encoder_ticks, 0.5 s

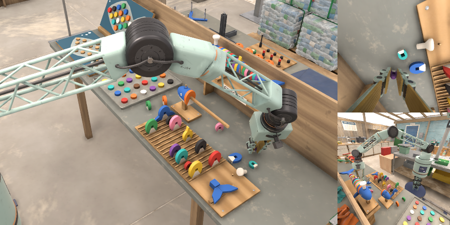R joints 58 69 56 27 57 76, 697 -803 34, 33 20 -92, -51 86 0, 20. Torso joints 187. Base. Camera -346 -917 1027, 70 33 -63, 43 -90 0
2702,2830,2690,2359,2701,2913,20,187,0,0,2048

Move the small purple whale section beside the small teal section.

2705,2840,2689,2375,2696,2898,0,187,0,0,2048
